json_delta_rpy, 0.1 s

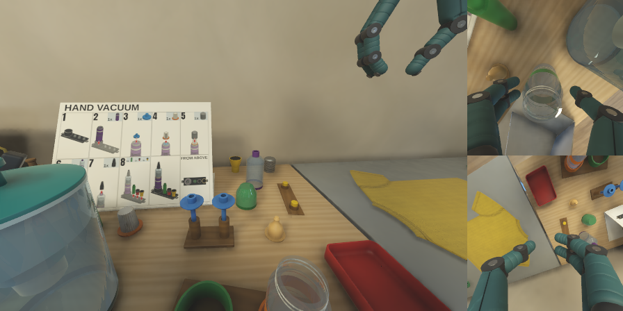R 449 -282 1108, 1 0 -100, 36 93 0, 30, tips 0 -24 145, 12 23 147, -12 23 147. L 383 330 864, 0 1 -100, -85 -53 -1, 79, tips 0 49 145, 12 -48 147, -12 -48 147. Base. Head -5 21. Camera 200 -9 1062, 93 -9 -35, -10 -100 0

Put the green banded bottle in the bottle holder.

{"left": {"grip": 0.62, "thumb": {"thumb_x": 0.0, "thumb_y": -3.0, "thumb_z": 0.0}, "index": {"index_x": 0.0, "index_y": 1.7, "index_z": 0.2}, "middle": {"middle_x": 0.0, "middle_y": 2.2, "middle_z": 0.0}}}
